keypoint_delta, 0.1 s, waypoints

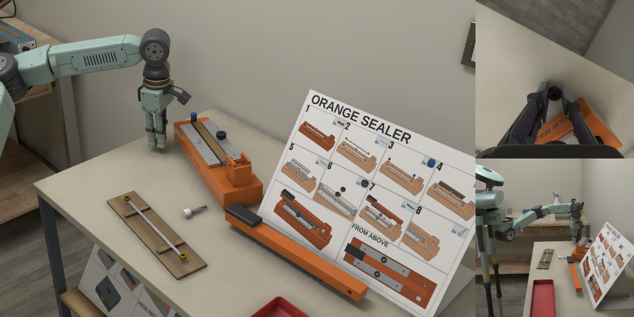R -174 755 1286, 0 100 0, 33 0 94, 22. Base. Camera 1630, 2 53 85, 100 -3 0

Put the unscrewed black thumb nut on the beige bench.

R500510500495501489503500512 B499500500
